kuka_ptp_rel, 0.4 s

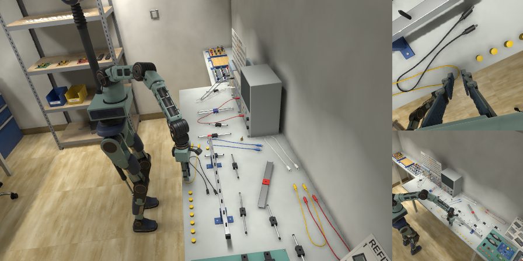R joints 43 70 -21 58 24 56 -53, 419 -516 54, -1 1 -100, -20 -98 0, 23. Torso joints 444. Base. Camera 496 -1566 994, 0 84 -55, 99 -6 -10

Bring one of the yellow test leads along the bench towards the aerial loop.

PTP_REL {A1 0.96, A2 3.53, A3 0.61, A4 -2.56, A5 0.13, A6 -1.16, A7 -0.01}
